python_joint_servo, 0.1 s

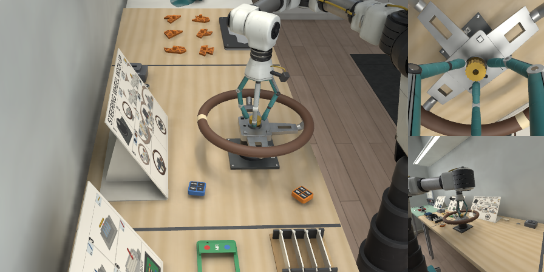R joints 94 66 -92 119 -89 90 -144, 403 -242 135, 0 0 -100, 96 29 0, 44, tips 0 -28 200, 24 14 200, -24 14 200. Torso joints 379. Base. Camera 675 1003 957, -8 -81 -58, -100 8 2
arm.servo_j([1.647, 1.154, -1.604, 2.074, -1.546, 1.576, -2.516])
arm.gripper.move(0.044)
arm.move_thumb(0.000, -0.028, 0.200)
arm.move_index(0.024, 0.014, 0.200)
arm.move_middle(-0.024, 0.014, 0.200)
torso.move(0.379)
base.move(0.000, 0.000, 0.000)

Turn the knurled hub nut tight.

arm.servo_j([1.645, 1.154, -1.602, 2.075, -1.547, 1.576, -2.544])
arm.move_index(0.024, 0.014, 0.199)
arm.move_middle(-0.024, 0.015, 0.200)
